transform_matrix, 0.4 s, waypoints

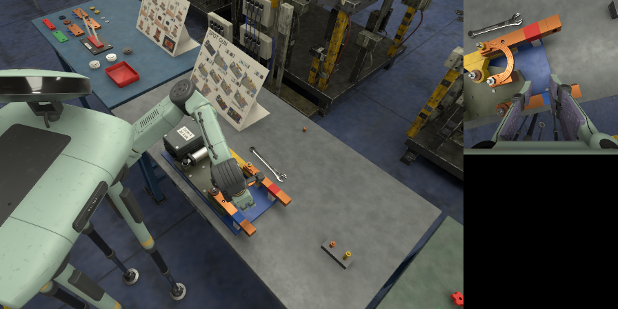R 248 -481 140, 29 -15 -95, -76 -64 -12, 30. Base. Camera -237 -572 1005, 60 17 -79, 28 -96 0
matrix: 0.590 -0.755 0.286 0.248 -0.750 -0.644 -0.153 -0.481 0.299 -0.124 -0.946 0.140; gripper: 0.030
base: 0.000 0.000 0.000

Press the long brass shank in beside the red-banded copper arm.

matrix: 0.604 -0.581 0.546 0.206 -0.489 -0.811 -0.321 -0.611 0.629 -0.073 -0.774 0.133
